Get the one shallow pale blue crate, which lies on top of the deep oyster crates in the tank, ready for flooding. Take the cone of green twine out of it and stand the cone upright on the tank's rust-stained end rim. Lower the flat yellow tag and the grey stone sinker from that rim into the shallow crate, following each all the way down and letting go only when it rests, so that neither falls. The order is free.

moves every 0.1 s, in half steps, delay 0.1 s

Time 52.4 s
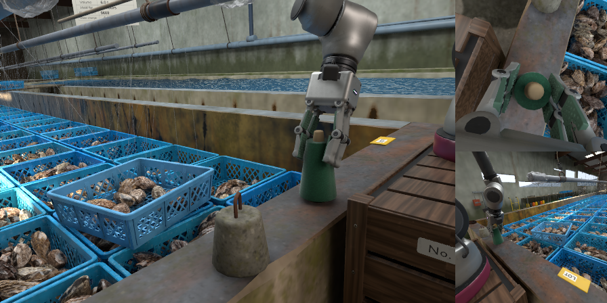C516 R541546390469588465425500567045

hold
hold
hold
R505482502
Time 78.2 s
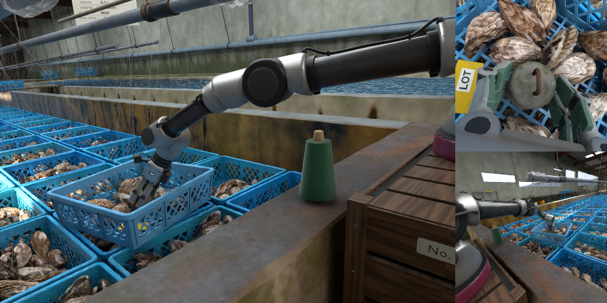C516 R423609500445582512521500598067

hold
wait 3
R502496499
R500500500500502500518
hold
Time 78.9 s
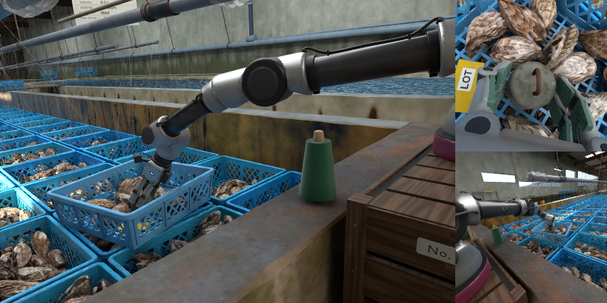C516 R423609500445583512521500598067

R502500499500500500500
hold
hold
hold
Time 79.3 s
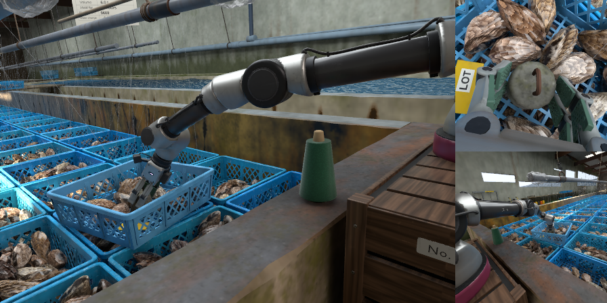C516 R423609500445583512522500598069

R502492499
R502472499
R502446499
R502420499
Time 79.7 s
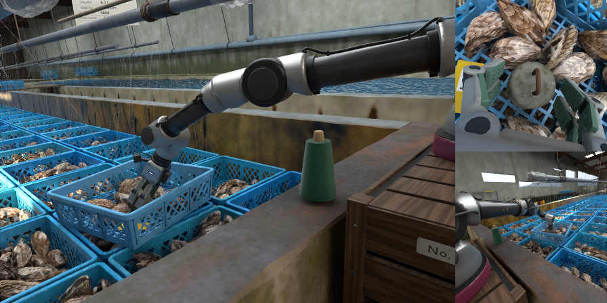C516 R423608501445583512521500598085

R504406498
R505396497
R511396494
R519400490
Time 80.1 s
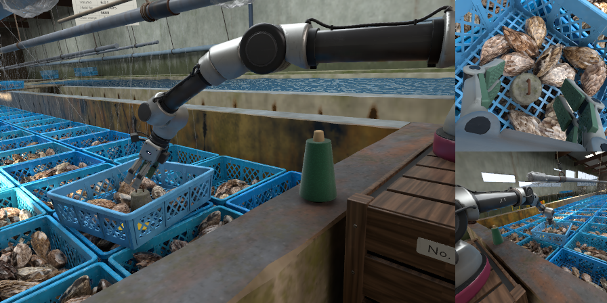C516 R423589500445583512522500598085

R528404485
R534408479
R538414477
R535434481
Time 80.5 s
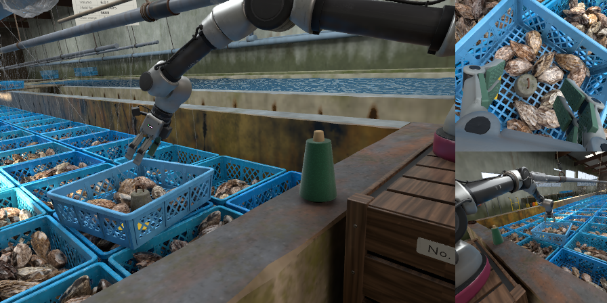C516 R429569497445582512522500598085

R526454486
R516478491
hold
R502498499
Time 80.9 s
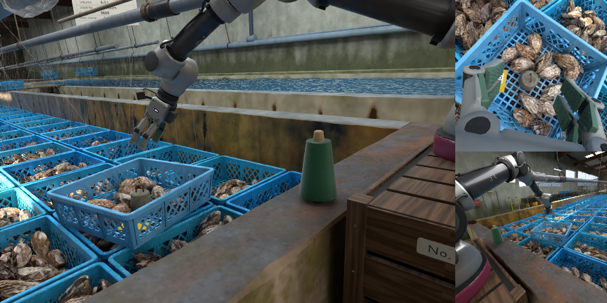C516 R434559495445583512522500598085

hold
hold
hold
hold
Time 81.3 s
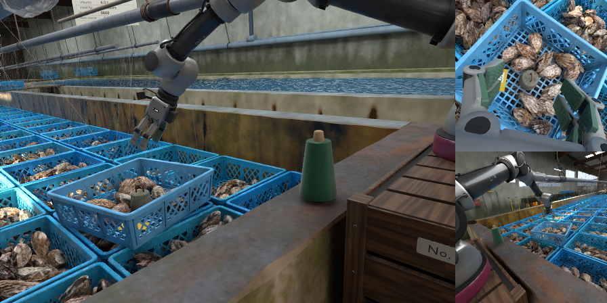C516 R434559494445583512522500598085

hold
hold
hold
hold
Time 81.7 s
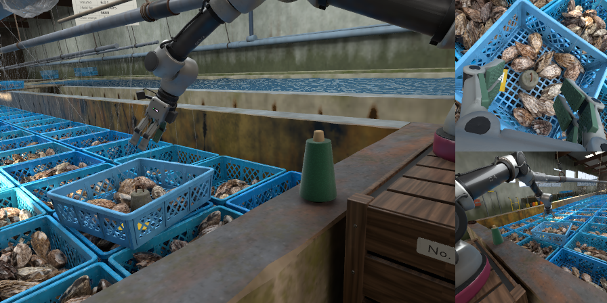C516 R434559494445583512522500598085

done
